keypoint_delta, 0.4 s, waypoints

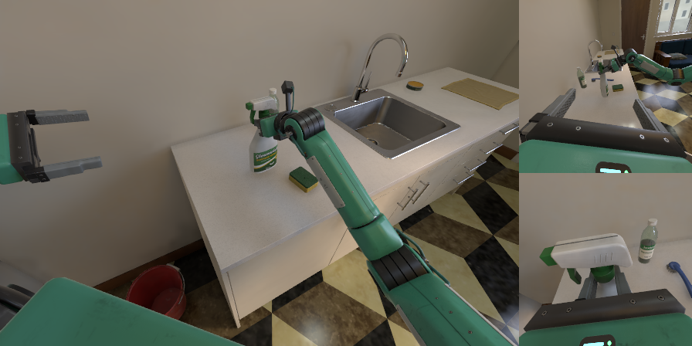R 9 370 611, -47 41 79, 86 -1 51, 30. L -319 240 337, 80 21 56, 50 28 -82, 110. Camera 608, 0 70 71, 100 0 0

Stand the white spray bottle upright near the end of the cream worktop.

R472499413506497500452498474 L500500500501500500501500500
